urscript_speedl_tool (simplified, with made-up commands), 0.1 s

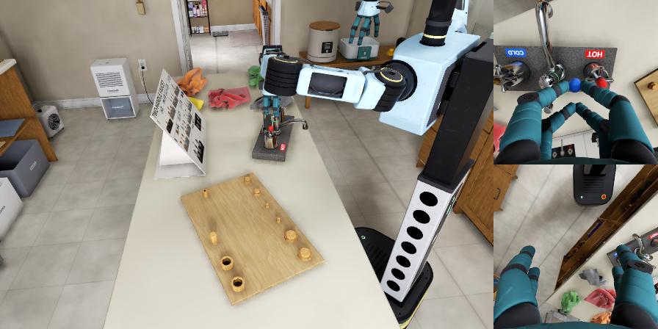R 451 399 1337, 0 100 0, -70 0 -71, 112, tips 19 -66 131, 19 66 131, -19 66 131, -19 -66 131. L 75 608 1133, 0 100 -1, -22 -1 -98, 12, tips 19 12 130, 19 -16 130, -19 -5 130, -19 5 130. Base. Camera 767, -2 61 80, 100 4 0

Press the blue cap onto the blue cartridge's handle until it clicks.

right: speedl(in_tool([0.000, -0.003, 0.000, 0.00, 0.00, 0.00]), a=5)
right: rq_move(0)
right: set_thumb([0.000, 0.000, 0.000])
right: set_index([0.000, 0.000, 0.000])
right: set_middle([0.000, 0.000, 0.000])
right: set_ring([0.000, 0.000, 0.000])
left: speedl(in_tool([-0.023, -0.236, -0.023, 0.00, 0.00, 0.00]), a=5)
left: rq_move(255)
left: set_thumb([0.000, 0.000, 0.000])
left: set_index([0.000, 0.000, 0.000])
left: set_middle([0.000, 0.000, 0.000])
left: set_ring([0.000, 0.000, 0.000])
set_base([0.000, 0.000, 0.00])
